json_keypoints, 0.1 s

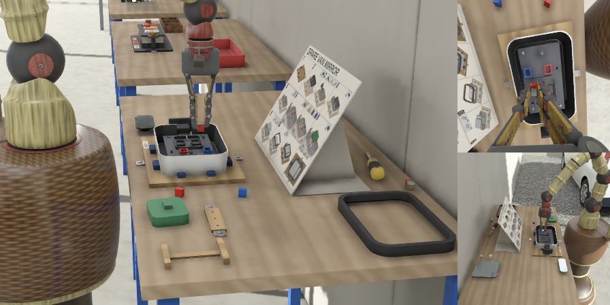R 424 -59 115, -1 -1 -100, -87 49 0, 15. Base. Camera -467 -1617 658, 50 80 -33, 85 -53 1
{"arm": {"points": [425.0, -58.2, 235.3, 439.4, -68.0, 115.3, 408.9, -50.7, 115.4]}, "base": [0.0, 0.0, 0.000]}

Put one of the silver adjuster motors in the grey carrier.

{"arm": {"points": [428.3, -29.2, 220.9, 440.7, -33.6, 100.9, 415.4, -22.9, 101.0]}, "base": [0.2, 0.1, 0.000]}
